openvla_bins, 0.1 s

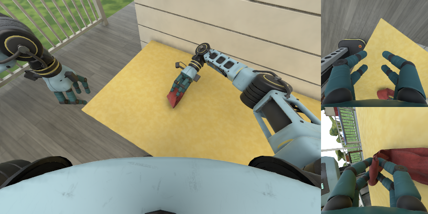R 79 -76 575, -58 80 14, 34 8 94, 2, tips 19 -8 132, 19 10 132, -19 7 131, -19 -13 133. L -308 -42 443, 0 46 89, 0 -89 46, 32, tips 18 25 131, 19 -24 131, -19 -24 131, -19 24 131. Base. Head 0 62. Camera 1343, 0 -47 -88

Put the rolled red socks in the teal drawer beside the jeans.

129 127 131 131 131 127 0 128 128 128 128 128 128 128 128 128 128 128 128 128 128 128 128 128 128 75 128 128 128 128 128 128 128 128 128 128 128 128 128 128 128 128 128
